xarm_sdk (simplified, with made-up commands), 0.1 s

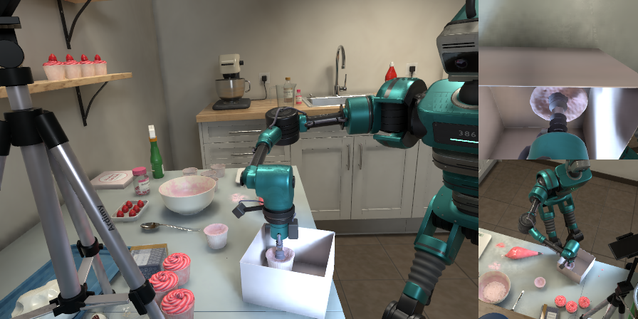R 493 -234 44, 0 -1 -100, -75 -66 0, 0. Camera 958 201 477, -61 -73 -30, -75 66 -7
arm.set_servo_cartesian([492.8, -233.6, 44.2, 179.8, -0.2, -48.4])
arm.set_gripper_position(0)

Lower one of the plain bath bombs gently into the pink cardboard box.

arm.set_servo_cartesian([492.8, -233.6, 43.2, 179.7, -0.2, -48.4])
arm.set_gripper_position(850)
